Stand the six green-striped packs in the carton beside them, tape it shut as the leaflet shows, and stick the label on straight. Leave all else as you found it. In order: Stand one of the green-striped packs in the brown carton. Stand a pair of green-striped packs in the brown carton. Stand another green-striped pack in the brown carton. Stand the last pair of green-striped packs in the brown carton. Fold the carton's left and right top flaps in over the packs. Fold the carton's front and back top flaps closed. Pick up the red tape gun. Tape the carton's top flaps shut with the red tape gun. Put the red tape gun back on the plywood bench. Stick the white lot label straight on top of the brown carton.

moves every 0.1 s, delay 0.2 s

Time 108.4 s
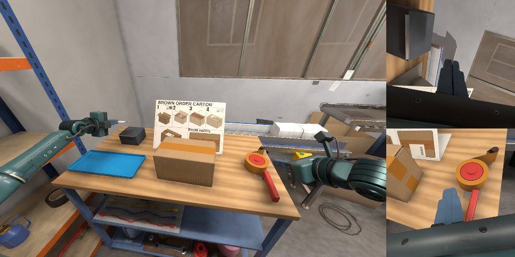C529 R574582336477558579596500528000e634552234 L398576406517534592507406533000e383571281 E508530

L552490475501527498500
L556494474502528498500
L556495474502529498500
L555497473502529497500
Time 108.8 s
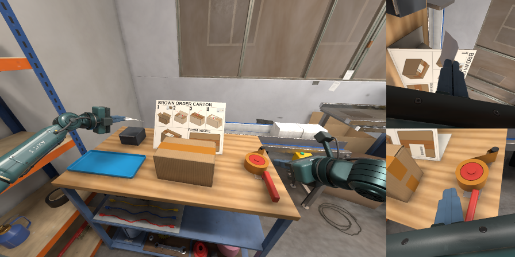C529 R574582336477558579596500528000e634552234 L417569396547532582514405529000e380568278 E508530

L554498473501529497500
L554498472501529498500
L554499471502529498500
L553501470502529497500
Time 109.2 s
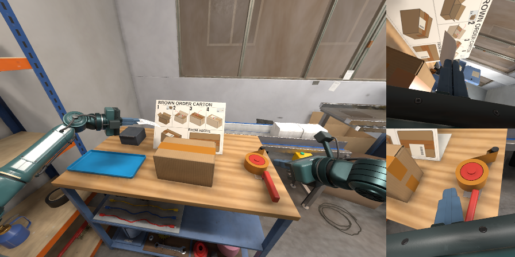C529 R574582336477558579596500528000e634552234 L440568384577528557521404519000e384573281 E508530

L551501471501528497500
L550502471501528498500
L550503470501528498500
L549503470501528498500
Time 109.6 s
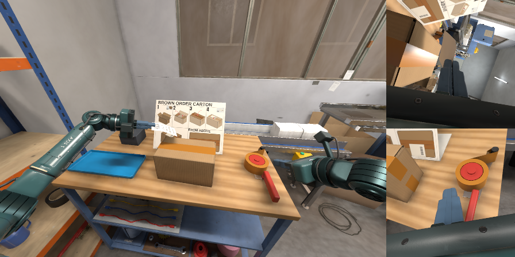C529 R574582336477558579596500528000e634552234 L462567372595524522523403507000e393577289 E508530

L545503472501526498500
L528502482501517499500
L510501493
hold
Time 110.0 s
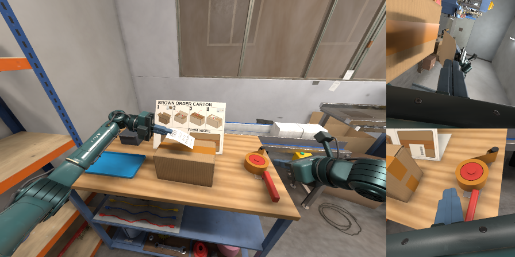C529 R574582336477558579596500528000e634552234 L481569360596521485521402497000e405579299 E508530

hold
L500500501
hold
R488498503499498500500 L501507501
